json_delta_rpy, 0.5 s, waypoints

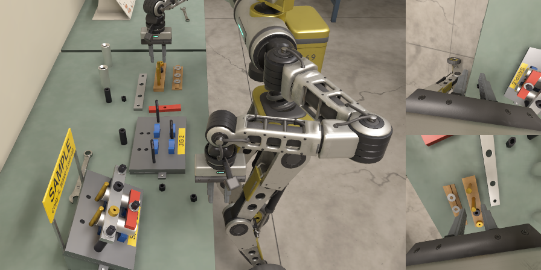R 358 -323 107, 0 -1 -100, 100 -10 0, 34. L 240 450 173, 0 0 -100, 100 -10 0, 26. Base. Camera 355 1099 924, -9 -76 -65, -99 12 0

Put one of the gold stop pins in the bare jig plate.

{"right": {"position": {"x": -0.5, "y": -1.0, "z": -39.6}, "rotation": {"roll": 0.0, "pitch": -0.2, "yaw": 0.0}}, "left": {"position": {"x": 0.0, "y": -0.2, "z": 0.0}}, "base": {"forward": -0.1, "left": 0.0, "turn_left": 0.0}}
